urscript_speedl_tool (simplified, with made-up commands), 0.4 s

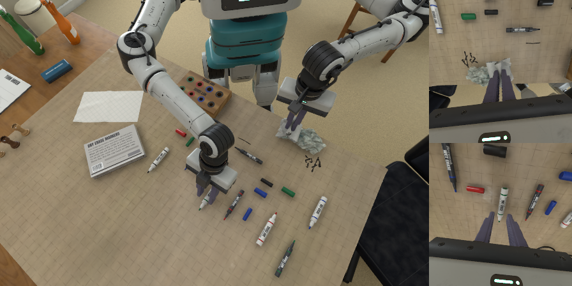R -70 683 150, -18 95 -25, 82 0 -57, 32. L 197 614 347, 0 100 0, -89 0 46, 7. Camera 1598, -6 90 43, 100 7 0

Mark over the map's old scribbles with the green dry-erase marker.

right: speedl(in_tool([0.021, 0.000, 0.059, 0.00, 0.00, 0.00]), a=5)
right: rq_move(191)
left: speedl(in_tool([0.000, 0.000, 0.000, 0.00, 0.00, 0.00]), a=5)
left: rq_move(241)
